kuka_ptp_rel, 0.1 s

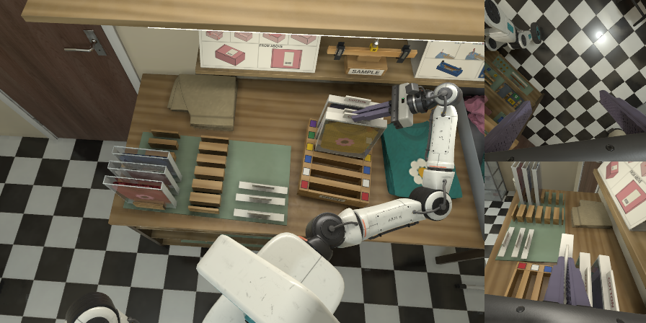R joints 94 126 -65 77 -51 102 -65, 194 -632 349, 64 37 -68, 50 -87 0, 5. L joints 129 -3 84 104 54 92 81, 260 528 332, 8 -6 -100, -6 100 -6, 128. Torso joints 389. Base. Camera 109 22 1253, 26 -29 -92, -74 -67 -1

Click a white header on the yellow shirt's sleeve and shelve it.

R: PTP_REL {A1 0.47, A2 0.26, A3 -0.95, A4 0.73, A5 -0.03, A6 -0.70, A7 -0.08}
R: GRIP(0.0)
